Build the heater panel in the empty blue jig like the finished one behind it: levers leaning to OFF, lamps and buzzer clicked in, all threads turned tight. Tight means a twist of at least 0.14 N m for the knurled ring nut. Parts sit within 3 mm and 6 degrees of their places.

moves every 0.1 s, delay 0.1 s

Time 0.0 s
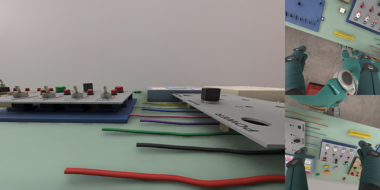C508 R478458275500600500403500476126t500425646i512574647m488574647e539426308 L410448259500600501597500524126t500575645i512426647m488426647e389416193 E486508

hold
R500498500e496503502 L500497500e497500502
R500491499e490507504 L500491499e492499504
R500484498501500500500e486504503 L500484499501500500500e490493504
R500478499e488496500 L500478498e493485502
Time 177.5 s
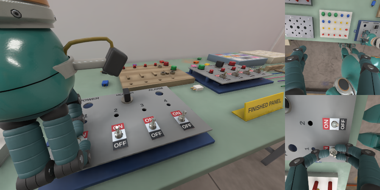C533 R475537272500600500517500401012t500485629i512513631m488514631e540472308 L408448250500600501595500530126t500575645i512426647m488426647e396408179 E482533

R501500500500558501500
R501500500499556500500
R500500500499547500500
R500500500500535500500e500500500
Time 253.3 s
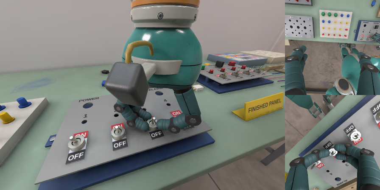C533 R504537280500600500406500533010t500485629i512512631m488514631e573479308 L409447250500600501595500530126t500575645i512426647m488426647e396408179 E482533

hold
Rt500518488i500484489m500482488
Rt500508495i500492495m500491495
Rt500499500i500501500m500500501
Rt500498500i500502500m500502500
Rt500497500i500503500m500503500
Rt500496500i500504500m500505500
Rt500496500i500504500m500504500
Rt500498500i500504499m500502499
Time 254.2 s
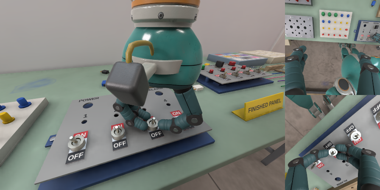C533 R504537280500600500405500533018t500482629i512515632m488517632e573479308 L408447250500600501595500530126t500575645i512426647m488426647e396408179 E482533

Ri500502499m500500499
Rt500501500
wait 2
R500495500
R500489500
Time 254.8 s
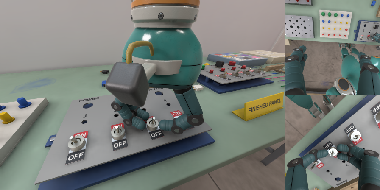C533 R504537280500600500405500533020t500481629i512518631m488518631e573479308 L409447250500600501595500530126t500575645i512426647m488426647e396408179 E482533

R500480500
R500472501500499500500
R501468506500496500500
R503468512500491500500t500498501i500502500m500501500
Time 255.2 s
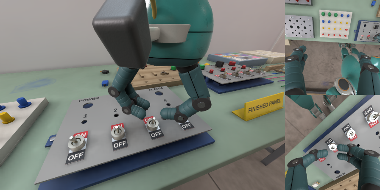C533 R504527280500600501405499531020t500481629i512518631m488518631e573472309 L408447250500600501595500530126t500575645i512426647m488426647e396408179 E482533

R505475523500482500500
R507483534500473499500
R510491545500465499500t500499500
R511497551500460500500
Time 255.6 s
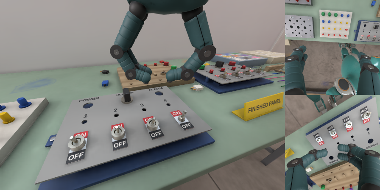C533 R506518289500600500400500507023t500480630i512519631m488519631e578467309 L409447250500600501595500530126t500575645i512426647m488426647e396408179 E482533

R512501553500458500500
R512501553501458499500
R512500553501457499500
R511500552501457500500
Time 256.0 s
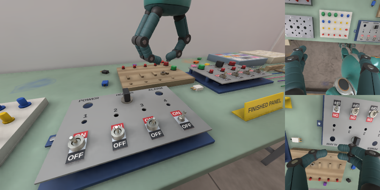C533 R512517315500600500419500441023t500479630i512520631m488519631e585467307 L409447250500600501595500530126t500575645i512426647m488426647e396408179 E482533

R512500552501457500500
R512501553501457499500
R511504549501460499500
R509508542501465500500
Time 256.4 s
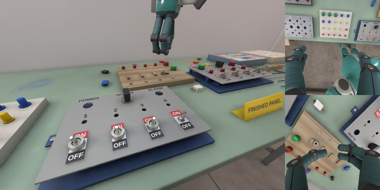C533 R517517338500600499470499405023t500479630i512520631m488519631e583467307 L409447250500600501595500530126t500575645i512426647m488426647e396408179 E482533

R506515532501473500500
R504523520501482500500
R502527510501490500500e496509501
R501527504
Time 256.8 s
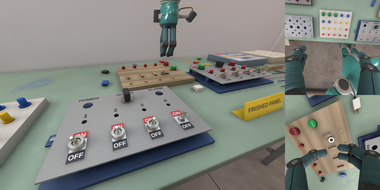C533 R519525351500600499505499400023t500479630i512520631m488519631e580471308 L408447250500600501595500530126t500575645i512426647m488426647e396408179 E482533

R500521501
R500516499
R499508500
hold
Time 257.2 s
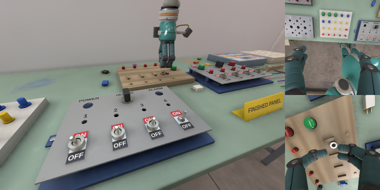C533 R519534351500600500506500400023t500479630i512520631m488519631e580474308 L409448250500600501595500530126t500575645i512426647m488426647e396408179 E482533

R500500500
hold
hold
R501503500
R501508499
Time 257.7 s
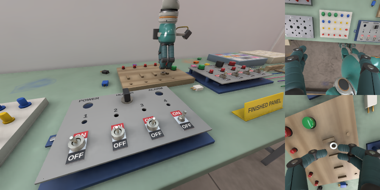C533 R519534351499600500506500400023t500479630i512520631m488519631e580474308 L409447250500600501595500530126t500575645i512426647m488426647e396408179 E482533

R501512499500500499500
R501515500
R501514500500501500500
R500508500
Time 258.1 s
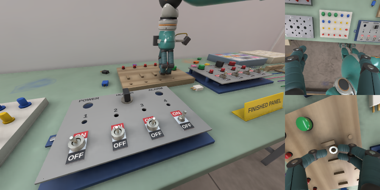C533 R520540351500600500505500400023t500479630i512520631m488519631e580477307 L408448250500600501595500530126t500575645i512426647m488426647e396408179 E482533

R500503500
hold
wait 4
R501501499
hold
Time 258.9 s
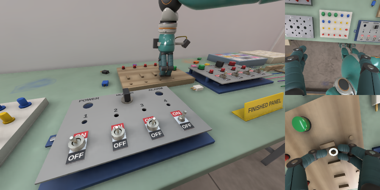C533 R520541351500600500505500400023t500479630i512520631m488519631e580478307 L408448250500600501595500530126t500575645i512426647m488426647e396408179 E482533

Rt500501500
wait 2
Rt500505500i500495500m500495500
hold
R501501500i500495500m500495500
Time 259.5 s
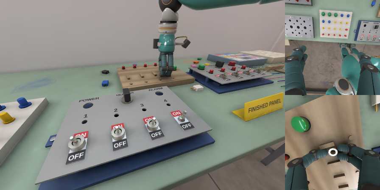C533 R520541351500600500505500400016t500483630i512517631m488516631e580478307 L409448250500600501595500530126t500575645i512426647m488426647e396408179 E482533

Rt500503500i500495500m500495500
Rt500498500i500499500m500495500
Rt500500499i500499499m500499499
R501502501t500502498i500498499m500499499
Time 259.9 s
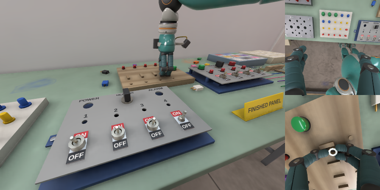C533 R520541351500600500505500400014t500482630i512514631m488512631e580478307 L409448250500600501595500530126t500575645i512426647m488426647e396408179 E482533

Rt500503498m500500499
Rt500504499i500497499m500498499
hold
hold
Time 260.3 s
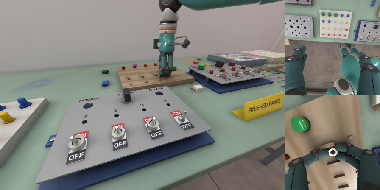C533 R520541351500600500505500400013t500484629i512514631m488513630e580478307 L409448250500600501595500530126t500575645i512426647m488426647e396408179 E482533

R500496500
R501489500
R500479500t500502499
R499470500t500501500
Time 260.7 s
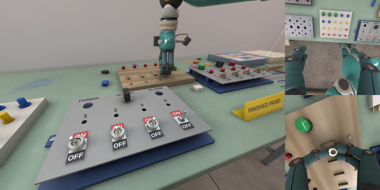C533 R520536351500600500505500400013t500484629i512514631m488513630e580475307 L409447250500600501595500530126t500575645i512426647m488426647e396408179 E482533

R499463498500499500500
R500462494499496500500
R499468484499490500500t500502499i500498499m500499500
R499476472500483500500
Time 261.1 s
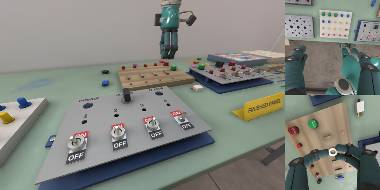C533 R520521347500600500512500401013t500483630i512514631m488513630e582469307 L409448250500600501595500530126t500575645i512426647m488426647e396408179 E482533

R498485458500475500500
R498493448500469500500e519494493
R498498441499464500500i500497499m500498499e518496493
R498500438499462500500t500503499m500497499e514498495
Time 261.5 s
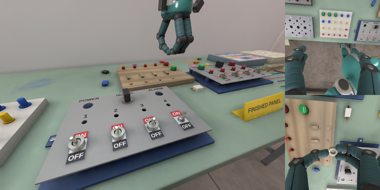C533 R519517326500600501555501416013t500483629i512514631m488513631e590466305 L409447250500600501595500530126t500575645i512426647m488426647e396408179 E482533

R498502438499463500500
R498501438499463500500
R498501441499465500500i500496498
R497505445499467500500
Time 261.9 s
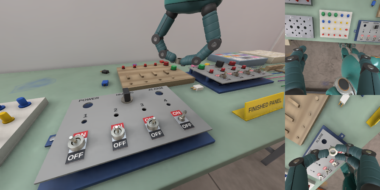C533 R519517299500600501591500458013t500484629i512514631m488513631e593466304 L409447250500600501595500530126t500575645i512426647m488426647e396408179 E482533

R497512456499473500500
R498518469499482500500
R499523482499490500500i500497498
R500524493499496500500t500502499m500498499
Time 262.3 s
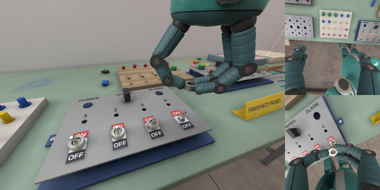C533 R518524284500600500599500487013t500484629i512514631m488513631e589472305 L409447250500600501595500530126t500575645i512426647m488426647e396408179 E482533

R501519498
R500513500i500497499
R500506500500500500500
hold
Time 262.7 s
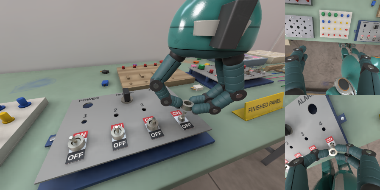C533 R518530283500600499599500488013t500483629i512514631m488513631e590475304 L409447250500600501595500530126t500575645i512426647m488426647e396408179 E482533

hold
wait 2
R499500501
hold
hold
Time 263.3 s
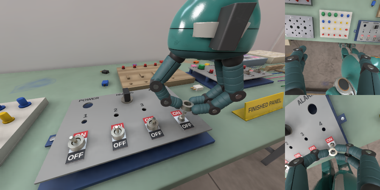C533 R518530284500600500599500488013t500483629i512514631m488513631e590475304 L409447250500600501595500530126t500575645i512426647m488426647e396408179 E482533

hold
R500500499501495500500
R500501499501490499500
R500503499501486498500
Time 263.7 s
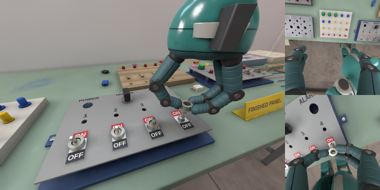C533 R518530284501600501600499495013t500483629i512514631m488513631e589475305 L409447250500600501595500530126t500575645i512426647m488426647e396408179 E482533

R500504499501485498500
R500506499501489499500
R500508500500495500500
R500509501
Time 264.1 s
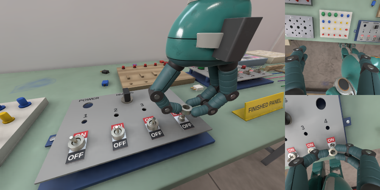C533 R518533283502600502599498511013t500483629i512514631m488513631e588477305 L409447250500600501595500530126t500575645i512426647m488426647e396408179 E482533

R500508502
R500506502
R500505501
R500504500
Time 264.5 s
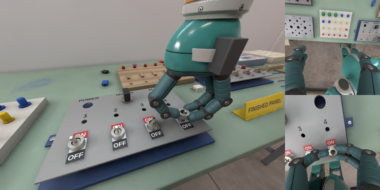C533 R518536284502600501599498511013t500483629i512514631m488513631e588478305 L408447250500600501595500530126t500575645i512426647m488426647e396408179 E482533

R500503500
R500502500
hold
hold
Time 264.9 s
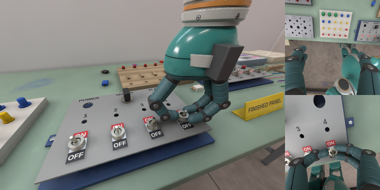C533 R518537284502600501599498511013t500484629i512514631m488513631e588479305 L409447250500600501595500530126t500575645i512426647m488426647e396408179 E482533

R499500500500512500500
R499501501500526500500
R500501501500541500500
R500500501500553500500
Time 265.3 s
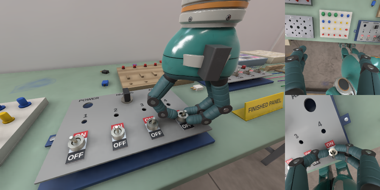C533 R518537284503600501597498475013t500483629i512514631m488513631e588480304 L408447250500600501595500530126t500575645i512426647m488426647e396408179 E482533

R500500501500558500500
R500500501500558500500i500498498
R500500501500559501500t500503499i500497498
R500500501500559501500m500497499
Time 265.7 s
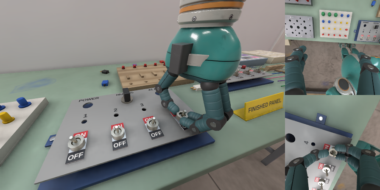C533 R518537284503600499552497415012t500484629i512513631m488513631e588483304 L409447250500600501595500530126t500575645i512426647m488426647e396408179 E482533

R500500501500559500500
R500500501500560500500
R501500501500560500500
R501500501500559500500
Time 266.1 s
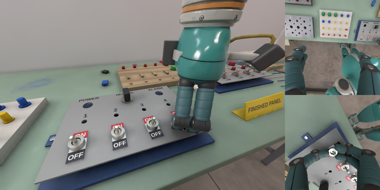C533 R518537285500600497466498406012t500484629i512513631m488513631e590486303 L409447250500600501595500530126t500575645i512426647m488426647e396408179 E482533

R501500501500559500500
R501500500500559501500
R501500500500560501500e504504497
R501500500500559500500
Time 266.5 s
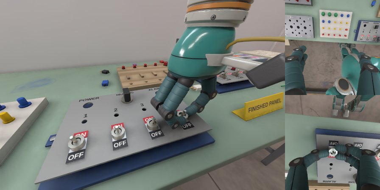C533 R518537285498600499402497479012t500484629i512514631m488513631e592489301 L409447250500600501595500530126t500575645i512426647m488426647e396408179 E482533

R501500500500559500500
R501500500499559500500
R501500500499560500500
R501500499500559500500
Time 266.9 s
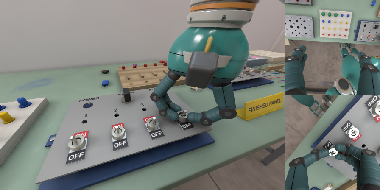C533 R519537284498600500422498563012t500484629i512514631m488513631e591493300 L409447250500600501595500530126t500575645i512426647m488426647e396408179 E482533

R501500499500557500500
R501500499500557500500e498501500
R500500499500557500500e498496502
R500500499500556500500e498491504
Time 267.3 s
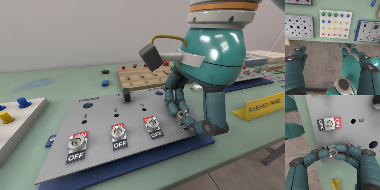C533 R519537284499600502497497600012t500484629i512513631m488513631e590495299 L409447250500600501595500530126t500575645i512426647m488426647e396408179 E482533

R500500499500557501500
R500500499500558501500e496503501
R500500499500549500500e497495503
R500500499500536500500t500502499e498492504
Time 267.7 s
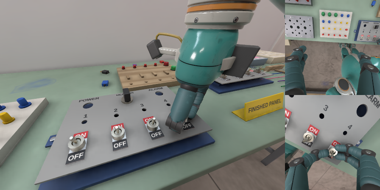C533 R518537284501600503571497571012t500484629i512513631m488512631e588494301 L409448251500600501595500530126t500575645i512426647m488426647e396408179 E482533

R500499500500521500500t500501500i500499500m500499500
R500500499499508500500t500499500i500501500m500501500
Rt500498500i500502500m500502500
Rt500497500i500504500m500504500
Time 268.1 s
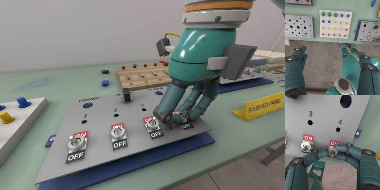C533 R518537284502600502583498556014t500483630i512514631m488513631e588493301 L409447250500600501595500530126t500575645i512426647m488426647e396408179 E482533

Rt500497500
Rt500499500
Rm500503500
R500499501500499500500m500502500
R500499501499489501500
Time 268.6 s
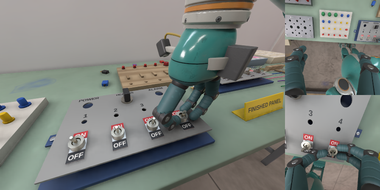C533 R518537284501600502583498556020t500481630i512517631m488517631e588493301 L409447250500600501595500530126t500575645i512426647m488426647e396408179 E482533

R500499501498476501500
R500500501498461500500
R500500500500448500500
R500500499500442500500
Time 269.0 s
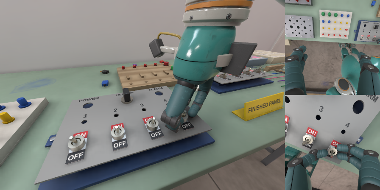C533 R518537284500600500550500587020t500481630i512518631m488518631e589490301 L409447250500600501595500530126t500575645i512426647m488426647e396408179 E482533

R501500500500441500500
R501500501500441500500
R501500500500440500500
R500500500500440499500
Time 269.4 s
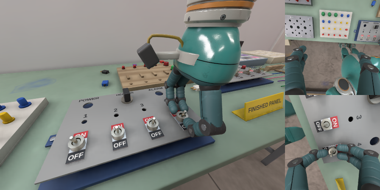C533 R519537284500600500464500593020t500481630i512518631m488518631e590486302 L409447250500600501595500530126t500575645i512426647m488426647e396408179 E482533

R500500501500440499500
R500500501500441500500
R501499501500441500500
R501499500500440500500
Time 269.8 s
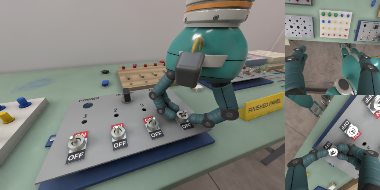C533 R519537284500600500405500530020t500481630i512518631m488518631e591483303 L409447250500600501595500530126t500575645i512426647m488426647e396408179 E482533

R500500500500441500500
R499500501500441500500
R500500501501441499500
R500500501501440499500
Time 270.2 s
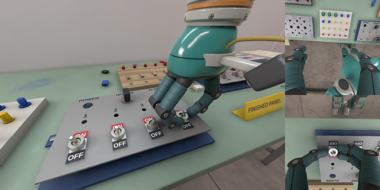C533 R519537285500600500417500445020t500481630i512518631m488518631e590480304 L408447250500600501595500530126t500575645i512426647m488426647e396408179 E482533

R499500501500440500500
R499500500500440500500
R499500500500440500500
R499500500500441499500
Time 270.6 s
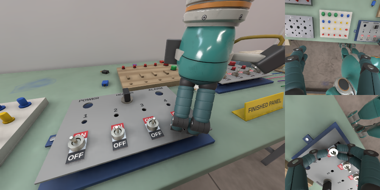C533 R518537285500600500492500400020t500481630i512518631m488518631e590477304 L409447250500600501595500530126t500575645i512426647m488426647e396408179 E482533

R500500500500441499500
R499500500500441500500
R499500500500441500500e499491501
R500500499500441500500
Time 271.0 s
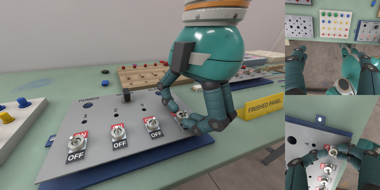C533 R518537285500600500573500432020t500481630i512518631m488518631e589474305 L409447250500600501595500530126t500575645i512426647m488426647e396408179 E482533

R500500499501442500500
R500501499500450500500
R500500500500462499500
R500500500500478500500
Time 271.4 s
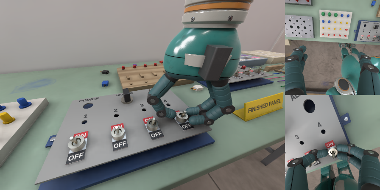C533 R518537284500600500600500504020t500481630i512518631m488518631e589472305 L409448250500600501595500530126t500575645i512426647m488426647e396408179 E482533

R500500500500492500500
hold
hold
R500500500500500500500t500503500i500497500m500497500
Rt500506500i500495500m500494500
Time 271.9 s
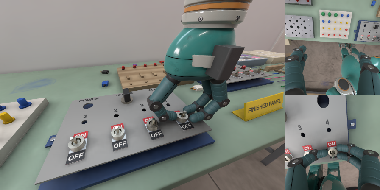C533 R518537284500600500598500517020t500481630i512518631m488518631e589472305 L409448250500600501595500530126t500575645i512426647m488426647e396408179 E482533

Ri500495500
Rt500499500i500495500m500494500
Rt500500498i500499499m500498498
Rt500503497i500498498m500497497
